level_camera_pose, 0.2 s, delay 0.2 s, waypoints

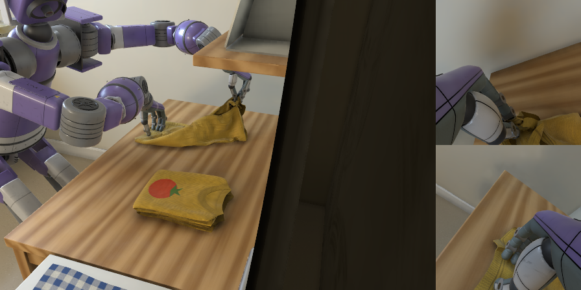R -215 577 1128, 1 100 2, 36 -2 93, 28, tips 15 25 124, 21 68 125, 4 69 125, -13 64 122. L 89 465 1170, 0 100 0, -99 0 -14, 0, tips 15 -37 125, 21 -51 126, 3 -47 126, -13 -47 122. Base. Camera 592, 2 49 87, 100 -3 0
R446644532501600502536498593028t500500500i500500500m500500500r500500500 L522616543500600500401500486000t500500500i500500500m500500500r500500500 B500500500

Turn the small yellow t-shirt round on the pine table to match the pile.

R446645532500600502536498593029t500499500 L526616544500600500401500484000t505460478i497525488m503511493
